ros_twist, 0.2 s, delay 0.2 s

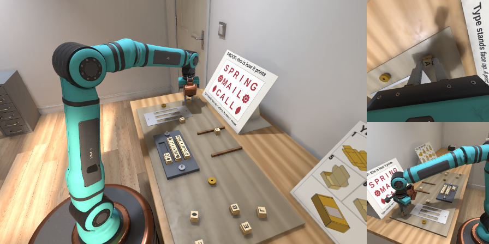R 531 493 865, 0 0 -100, 100 -2 0, 29. Camera 424 -503 1419, 6 81 -58, 100 -9 -2

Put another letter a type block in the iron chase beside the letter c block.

twist: {linear: {x: -0.001, y: -0.001, z: -0.002}, angular: {x: 0.00, y: 0.00, z: 0.00}}
gripper: {position: 0.015}
